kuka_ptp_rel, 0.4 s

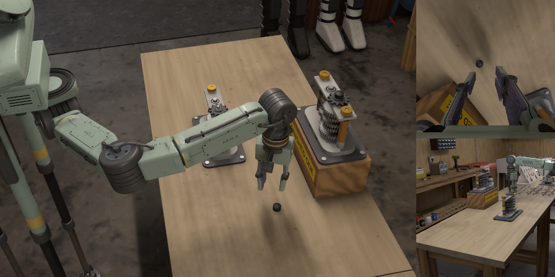R joints 67 100 -82 77 99 -100 -48, 749 -275 95, 0 0 -100, -87 50 0, 40. Torso joints 606. Base. Camera 459 -1108 1054, 11 73 -68, 98 -19 -4

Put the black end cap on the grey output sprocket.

PTP_REL {A1 -0.87, A2 -3.01, A3 -2.15, A4 -2.20, A5 -2.50, A6 2.50, A7 -1.17}
SET_torso({t1 0.9})
